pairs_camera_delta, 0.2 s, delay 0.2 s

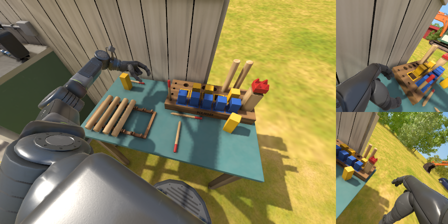R 495 74 260, 8 45 89, 26 -87 42, 96, tips 15 -12 123, 23 106 124, 6 106 125, -10 40 67, -21 39 60. L -134 -200 712, 70 69 20, -51 67 -53, 57, tips 15 -10 124, 24 -83 125, 7 -83 125, -10 -40 66, -21 -39 60. Base. Head 31 50. Camera 602, -3 -59 -80

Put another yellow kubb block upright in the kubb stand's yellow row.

R: position x=+0 y=+0 z=+0 rotation rx=+0.0 ry=-0.1 rz=+0.0 thumb thumb_x=+0 thumb_y=+0 thumb_z=+0 index index_x=-1 index_y=+0 index_z=+0 middle middle_x=-1 middle_y=+0 middle_z=+0 ring ring_x=+0 ring_y=+0 ring_z=+0 little little_x=+0 little_y=+0 little_z=+0 | L: position x=-50 y=-22 z=+15 rotation rx=+8.6 ry=-14.5 rz=+7.3 grip=-1 thumb thumb_x=+0 thumb_y=+0 thumb_z=+0 index index_x=+0 index_y=+0 index_z=+0 middle middle_x=+0 middle_y=+1 middle_z=+0 ring ring_x=+0 ring_y=+0 ring_z=-1 little little_x=-1 little_y=+0 little_z=+0 | base forward=+0 left=+0 turn_left=+0.0
